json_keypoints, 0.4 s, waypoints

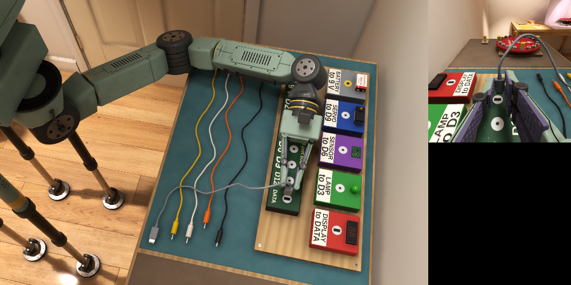R 786 -35 947, -1 -95 -32, -100 1 0, 16. Base. Camera 712 -429 1786, -11 47 -88, 98 21 -1
{"arm": {"points": [787.3, 78.5, 985.8, 804.4, -35.3, 947.1, 768.4, -35.0, 947.1]}, "base": [0.0, 0.0, 0.000]}

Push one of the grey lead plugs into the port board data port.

{"arm": {"points": [788.1, 76.7, 972.9, 797.8, -36.9, 934.2, 777.8, -36.9, 934.1]}, "base": [-0.5, 0.1, 0.000]}
